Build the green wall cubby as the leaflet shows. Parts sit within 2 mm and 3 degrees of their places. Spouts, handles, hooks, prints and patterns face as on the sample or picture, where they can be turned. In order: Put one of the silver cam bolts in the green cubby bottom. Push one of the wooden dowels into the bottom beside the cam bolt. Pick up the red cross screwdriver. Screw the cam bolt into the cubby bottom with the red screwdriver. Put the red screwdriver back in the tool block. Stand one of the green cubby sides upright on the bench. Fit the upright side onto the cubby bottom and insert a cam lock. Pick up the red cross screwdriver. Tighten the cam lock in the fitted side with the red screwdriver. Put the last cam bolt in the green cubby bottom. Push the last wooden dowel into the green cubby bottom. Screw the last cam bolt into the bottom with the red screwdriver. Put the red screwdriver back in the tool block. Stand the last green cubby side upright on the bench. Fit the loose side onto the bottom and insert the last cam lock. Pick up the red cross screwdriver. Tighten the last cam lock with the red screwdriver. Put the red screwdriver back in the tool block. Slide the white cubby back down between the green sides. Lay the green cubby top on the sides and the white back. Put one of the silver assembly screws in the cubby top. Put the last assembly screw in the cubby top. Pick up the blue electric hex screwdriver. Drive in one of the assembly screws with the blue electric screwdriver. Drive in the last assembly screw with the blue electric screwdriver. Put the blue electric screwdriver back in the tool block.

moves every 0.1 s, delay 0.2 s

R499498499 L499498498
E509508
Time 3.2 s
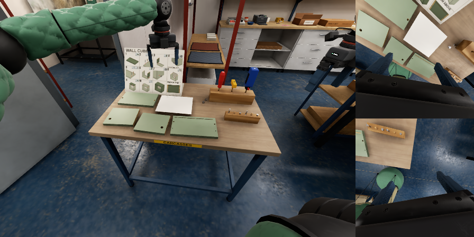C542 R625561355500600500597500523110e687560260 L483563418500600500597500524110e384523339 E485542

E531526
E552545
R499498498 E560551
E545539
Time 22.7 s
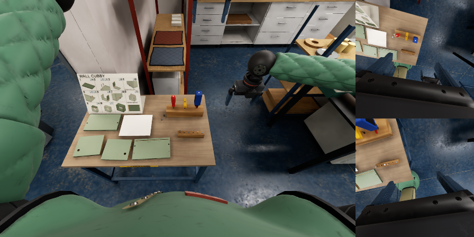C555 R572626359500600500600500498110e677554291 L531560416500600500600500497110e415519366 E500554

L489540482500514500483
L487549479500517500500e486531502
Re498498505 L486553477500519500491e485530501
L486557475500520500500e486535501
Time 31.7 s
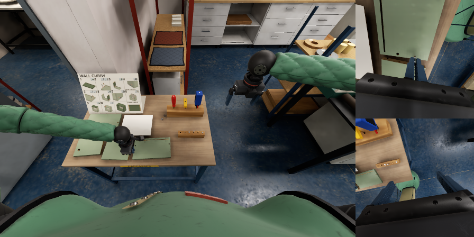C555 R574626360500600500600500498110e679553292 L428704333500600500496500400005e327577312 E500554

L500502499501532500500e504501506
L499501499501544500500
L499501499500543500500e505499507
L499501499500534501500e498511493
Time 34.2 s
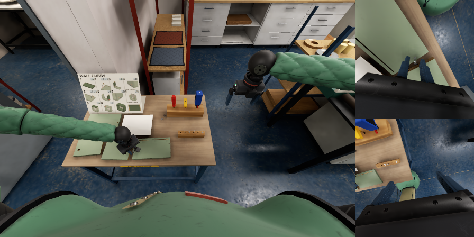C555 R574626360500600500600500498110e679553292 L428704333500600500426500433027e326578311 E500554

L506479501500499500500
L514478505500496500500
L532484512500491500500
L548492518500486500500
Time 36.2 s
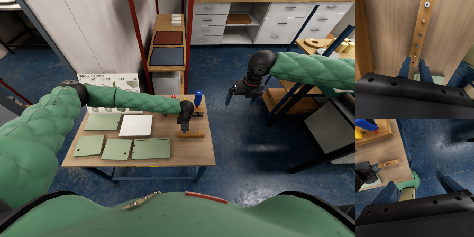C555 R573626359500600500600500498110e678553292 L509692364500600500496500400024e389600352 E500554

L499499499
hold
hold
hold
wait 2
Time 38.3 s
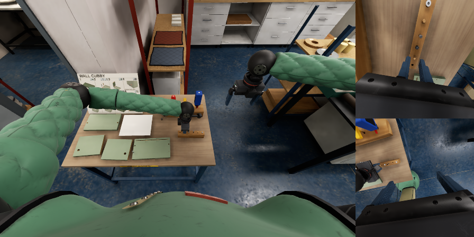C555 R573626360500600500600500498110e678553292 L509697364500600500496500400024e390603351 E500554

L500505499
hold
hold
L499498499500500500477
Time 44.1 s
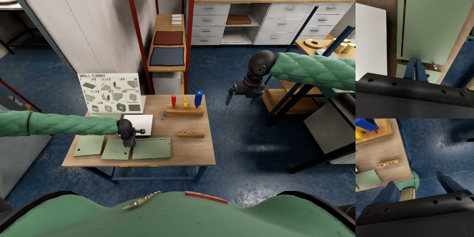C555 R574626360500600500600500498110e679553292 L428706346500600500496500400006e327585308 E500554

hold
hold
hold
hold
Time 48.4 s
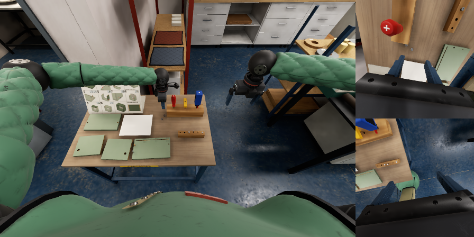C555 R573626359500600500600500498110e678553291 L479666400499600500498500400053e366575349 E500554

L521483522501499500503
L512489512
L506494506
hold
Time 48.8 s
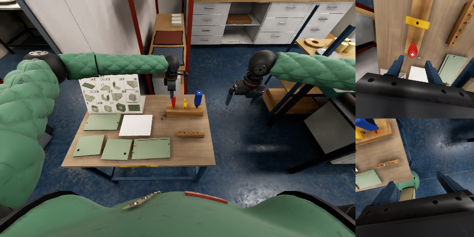C555 R573626359500600500600500498110e678553291 L491659411498600500499500400056e379573356 E500554

hold
hold
hold
hold
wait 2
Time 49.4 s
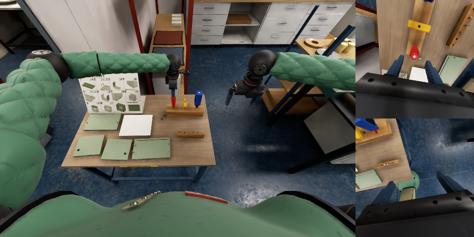C555 R573626359500600500600500498110e678553291 L492658413499600501499501400056e382572357 E500554

hold
hold
L498499498
hold
L498498499
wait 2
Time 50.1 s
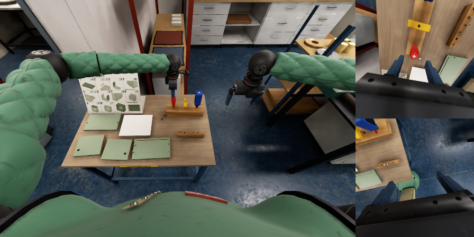C555 R573626359500600500600500498110e678553291 L492658412499600501499501400056e382572357 E500554

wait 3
L499503499
L499508499
L499516499
L499523499e511513502
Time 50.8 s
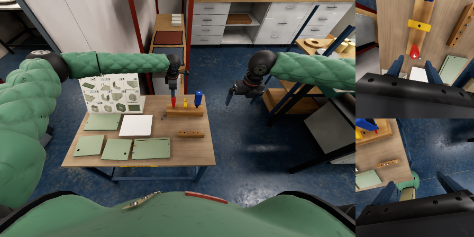C555 R573626359500600500600500498110e678553291 L492659413499600501499501400056e382573357 E500554

L499527499e512514502
L499528500
L500524499
L499516500500500500500
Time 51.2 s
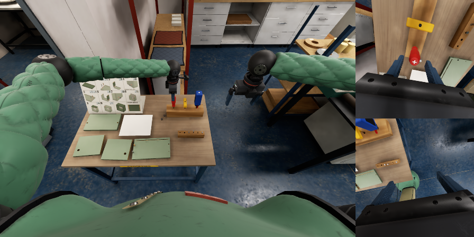C555 R573626359500600500600500498110e678553291 L492668413498600501499500400056e383577357 E500554

L499508499
L499504498
hold
L499499499
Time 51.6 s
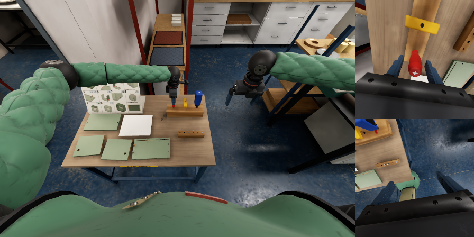C555 R573626359500600500600500498110e678553291 L492677413498600500499500400056e385582357 E500554

L499499500500500500460
L499499499500500500460
L499498499500500500460
L499498499500500500461
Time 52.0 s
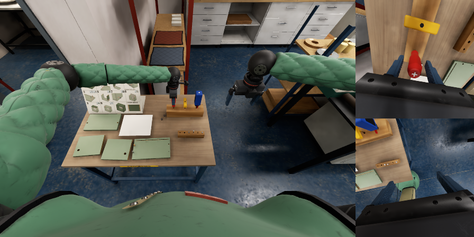C555 R573626359500600500600500498110e678553291 L492677413498600500499500400050e385582357 E500554

hold
hold
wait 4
R493503498500499500500 L499492499
R486508496501497501491 L499485499
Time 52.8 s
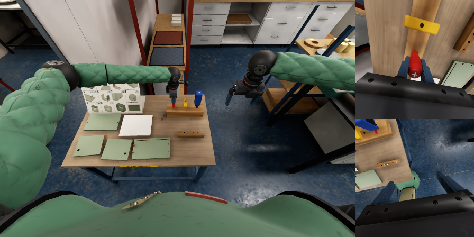C555 R573626359500600500600500498110e678553291 L492677413498600500499500400027e385582357 E500554

R474517494502494502500 L499473499
R464525492503492503484 L499462498e500484504
R456530490504490503500 L497456497500498499500e498480504
R452534489504488503492 L494458493500493499500e494483501
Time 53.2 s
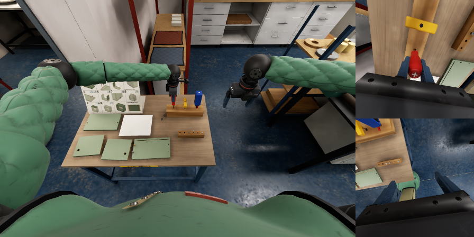C555 R567630358498600501600502503101e676556295 L492671413498600500499500400027e384579357 E500554

R451535489504488503500 L481476476500478500500e479494491
R449536489505488504491 L468492459500462500500e465505481
R449535489506489504500 L460502449500453499500e457510474
R450534489505489503492 L460502448500452499500e457510471
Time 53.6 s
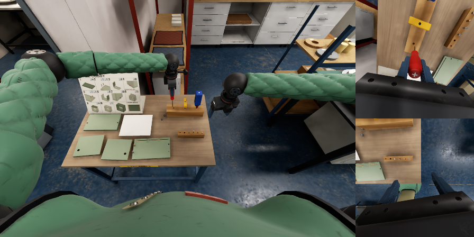C555 R545647354492599507597506522076e663567312 L486656406499600500522501402027e371572352 E500554

R452534489505488503500 L461502449500452500500e459511469
R451535489506488503491 L460503448499451500500e460512466
R452535489506489503500 L461505449499451500500e461512464
R452535490506489503492 L461504449500451500500e461510461
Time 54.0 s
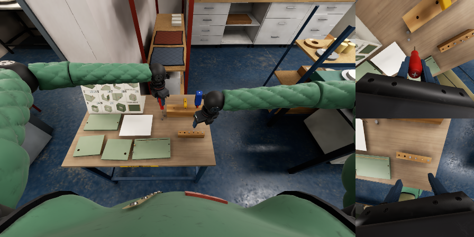C555 R525663350486598513592508539059e651580325 L470657385500600501581501441027e352576338 E500554

R453535489506489502500 L462503450500452500500e462508459
R452535489506489502491 L462503449499452499500e464507456
R452535489506489502500 L462503449499452499500e464504453
R453534490507489502493 L462503450500453500500
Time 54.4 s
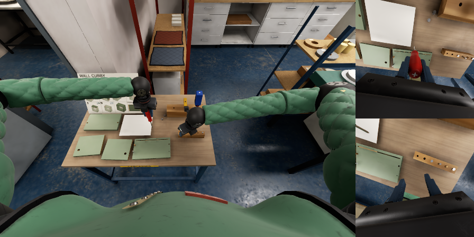C555 R503679347480596519584507554042e633595335 L453659364500600500599500511027e334578319 E500554

R456532490507489502500e458529511 L464502451500454500500
R460530490506490502496e460525509 L467502454499456500500
R468524493505492502500e467520506 L474501463499464500500
R476518495504495501500e475516503 L481501472499473500500
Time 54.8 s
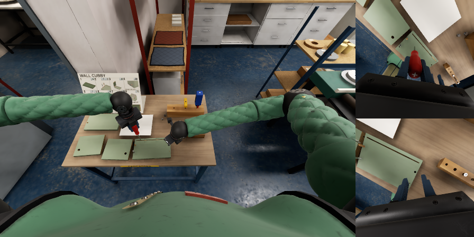C555 R484694343475594524573502568030e616607341 L436661343501600500570499572027e320578297 E500554

R487510497502497501500e484509502 L489500483499483501500
R495504498e492503502 L496499492500492501500
L500499497
R500499499 L501499499500500500500
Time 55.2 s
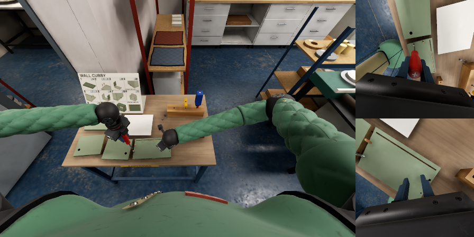C555 R475701342472592526569500573030e609612342 L429662334501600500540500592027e315577289 E500554

R500498499501500500500
hold
L500498498
hold
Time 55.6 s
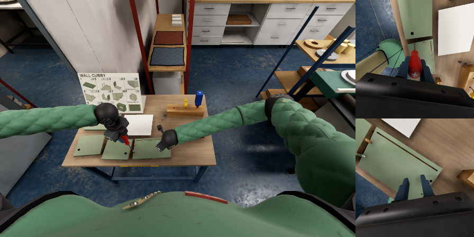C555 R474701342472592527568500573030e608612342 L428662333501600500540500592027e315576288 E500554

hold
hold
hold
hold
R503499499 L503498499
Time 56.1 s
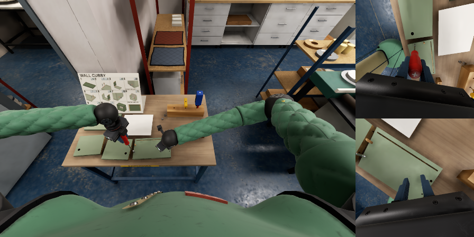C555 R474701342472592527568500573030e609612342 L428662333501600500540500592027e315576288 E500554

R503499500 L504498499
hold
R501499499
hold
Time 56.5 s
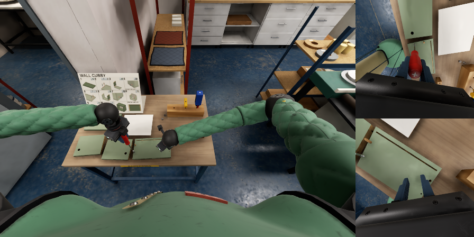C555 R475701342472592527568500573030e609612342 L429662333501600500540500592027e315577289 E500554

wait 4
R501501499
R501505499
R501510499500499500500
R501514499
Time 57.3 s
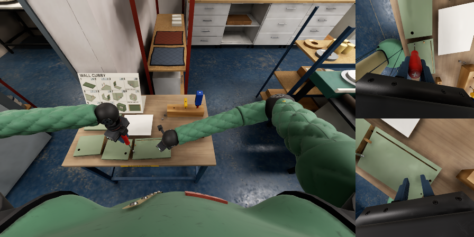C555 R475702342472592527568500573030e609613341 L429662333501600500540500592027e315577289 E500554

R500514499
R500513499
R500510499e495503500
R501508499e495501501
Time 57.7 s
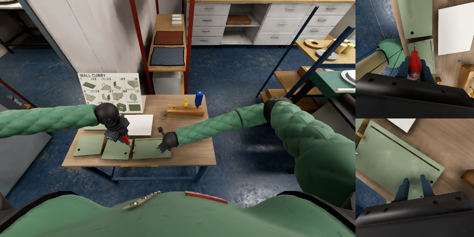C555 R474707342472592526568500573030e608616340 L429662333501600500540500592027e315577289 E500554

R501509499
R501510500
hold
hold
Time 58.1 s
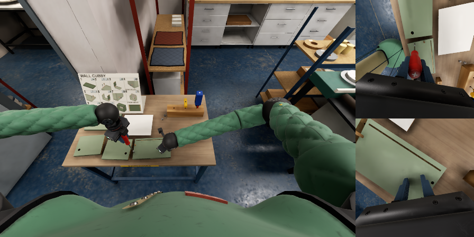C555 R474709343471592527568500574030e607616341 L429662334501600500540500592027e315577290 E500554

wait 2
L501500499500501500500
L502502499501502500500
L502504499
L501505499
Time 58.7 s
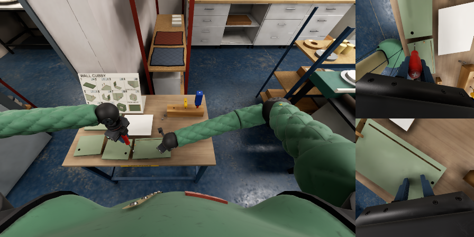C555 R474709343471592526568500573030e607616341 L429662334501600500540500592027e315577290 E500554

L501504499
L501502499
hold
L501500499
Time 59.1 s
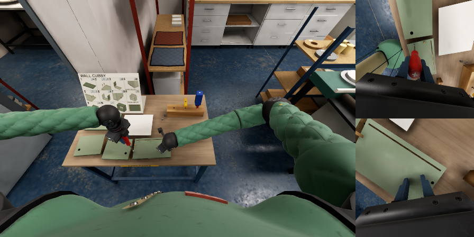C555 R474709343471592526568500573030e607616341 L429665334501600500541499591027e315578290 E500554

L501501499
L500501499
L500501499
hold
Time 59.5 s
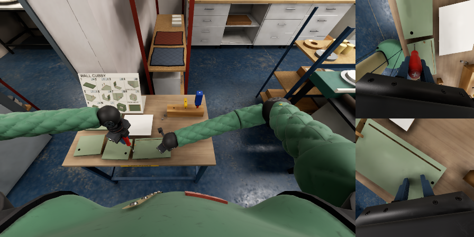C555 R474709343471592526568500573030e607616341 L429666334501600500541499591027e315579290 E500554

L501501500
L501502500500503500500
L501501499500515500500
L501502499500530500500
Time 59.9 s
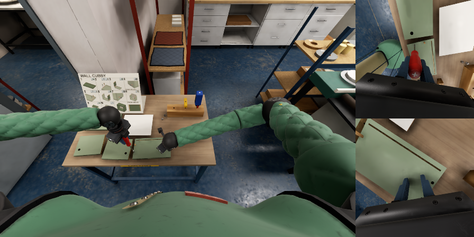C555 R474709343471592526568500574030e607616341 L429667334501600500542500591027e316579290 E500554

L501502499500544500500e502495507
L500502500500552500500
L500502500500557500500
L501502499500557500500e502493508
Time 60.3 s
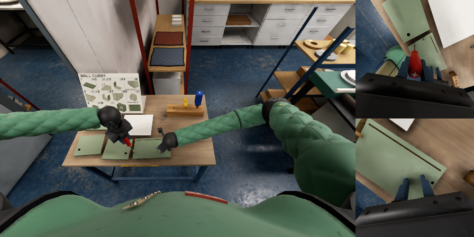C555 R474709343471592526568500574030e607616341 L429667334500600500581500559027e316577292 E500554

L501503499500557500500
L501503499500557500500
L501503499500557500500e502494508
L501503499500558500500
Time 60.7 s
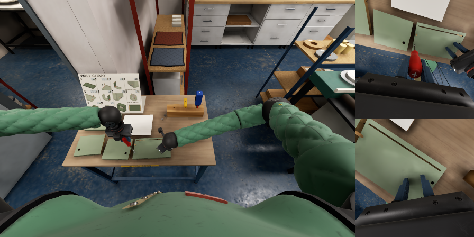C555 R474709343471592526568500573030e607616341 L429667334500600499598500479027e316574294 E500554

L501503499500559500500e502492509
L501503499500557499500
L501503499500556500500
L501503499501558500500e502492508
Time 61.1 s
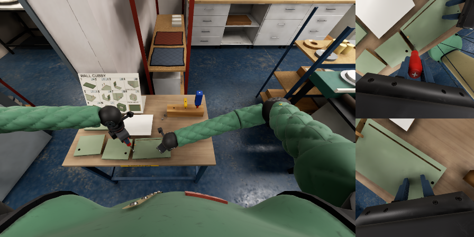C555 R474709343471592526568500574030e607616341 L429667334500600499557500418027e317571297 E500554

L501503499501558499500
L501503499500558499500
L501503499500557500500e503492509
L501503499501557500500
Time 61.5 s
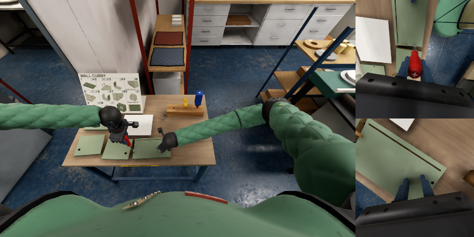C555 R474709343471592526568500573030e607616341 L429667334500600500467500406027e317567300 E500554

L501503499500557499500
L501503499500557499500e503491508
L501503499501557499500
L501503499501558500500e504489510
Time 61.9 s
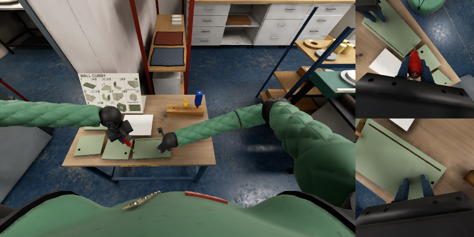C555 R474709343471592526568500573030e607616341 L429667334500600500407500462027e318562302 E500554

L501503499500558500500
L501503499500557500500
L501504499500549499500
L501504499500539499500e504492508
